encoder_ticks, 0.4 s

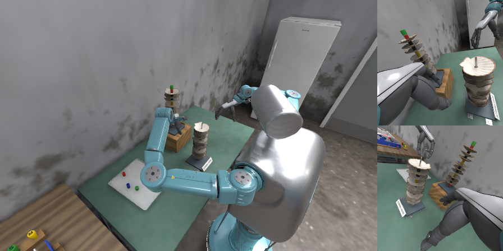R joints 110 81 -92 122 106 -57 11, 431 -253 266, -17 25 -95, 83 55 0, 96, tips 15 -13 123, 24 106 124, 7 106 125. L joints 95 39 -67 96 95 -68 19, 532 80 312, -20 -26 -94, -73 68 -3, 24, tips 15 -21 125, 15 -76 126, 6 -44 74. Torso joints 248. Base. Camera 5 625 930, 51 -60 -61, -74 -67 4
3295,2970,1005,3437,3260,1405,2170,96,15,-13,123,24,106,124,7,106,125,3125,2496,1291,3144,3129,1271,2265,24,15,-21,125,15,-76,126,6,-44,74,248,0,0,2048

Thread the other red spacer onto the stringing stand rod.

3294,2969,1005,3436,3259,1405,2170,96,15,-12,123,24,106,124,6,106,125,3057,2612,1281,3182,3034,1360,2382,16,15,-25,124,15,-68,125,5,-44,74,248,0,0,2048
